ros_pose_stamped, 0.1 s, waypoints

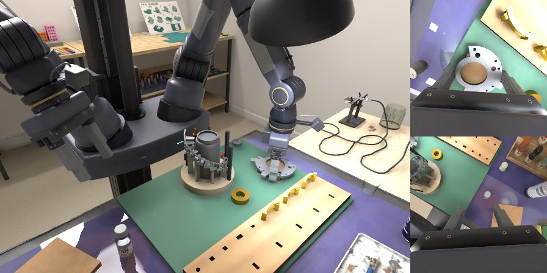R 363 -260 199, 35 25 -91, 57 -82 0, 61. L 458 189 29, 0 0 -100, 51 -86 0, 94. Base. Camera 795 -361 488, -66 56 -51, 65 76 0
right_pose: {position: {x: 0.3628, y: -0.2599, z: 0.1988}, orientation: {x: -0.931, y: -0.292, z: -0.207, w: 0.067}}
right_gripper: {position: 0.0614}
left_pose: {position: {x: 0.4578, y: 0.1889, z: 0.0294}, orientation: {x: 0.965, y: 0.262, z: 0.001, w: 0.001}}
left_gripper: {position: 0.0935}
base: {forward: 0.0000, left: 0.0000, turn_left: 0.000}

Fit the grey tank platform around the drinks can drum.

right_pose: {position: {x: 0.3627, y: -0.2606, z: 0.1987}, orientation: {x: -0.932, y: -0.291, z: -0.208, w: 0.063}}
left_pose: {position: {x: 0.4579, y: 0.1892, z: 0.0388}, orientation: {x: 0.964, y: 0.267, z: 0.000, w: -0.001}}
left_gripper: {position: 0.0884}
base: {forward: 0.0003, left: -0.0003, turn_left: 0.001}
